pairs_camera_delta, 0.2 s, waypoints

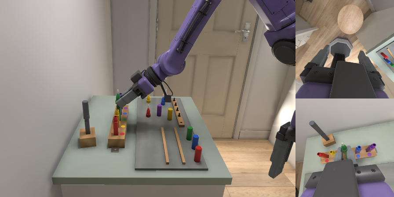R -89 10 762, -78 58 23, -3 -40 92, 17. L 250 137 343, -3 92 40, -58 -34 74, 94. Camera 421, 3 -92 -40

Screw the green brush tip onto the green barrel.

R: position x=+0 y=+3 z=+1 rotation rx=-0.1 ry=+0.0 rz=+0.0 grip=-17 | L: position x=+0 y=+0 z=+0
